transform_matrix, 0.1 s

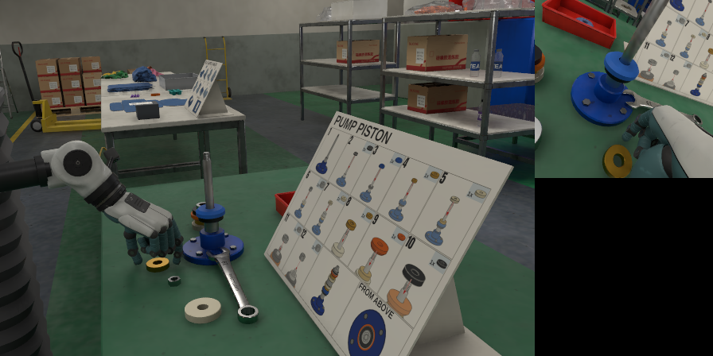R 374 -306 819, 7 12 -99, 88 -47 0, 37, tips 15 11 124, 15 83 126, 6 43 74, -10 40 66, -21 39 60. Base. Camera 241 -1144 1209, 38 88 -29, 91 -40 -4
matrix: 0.468 0.881 0.066 0.374 0.873 -0.473 0.122 -0.306 0.139 0.000 -0.990 0.819; gripper: 0.037; thumb: 0.015 0.011 0.124; index: 0.015 0.083 0.126; middle: 0.006 0.043 0.074; ring: -0.010 0.040 0.066; little: -0.021 0.039 0.060
base: 0.000 0.000 0.000

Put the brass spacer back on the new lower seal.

matrix: 0.469 0.881 0.066 0.374 0.872 -0.474 0.121 -0.306 0.138 0.001 -0.990 0.814; little: -0.021 0.039 0.059
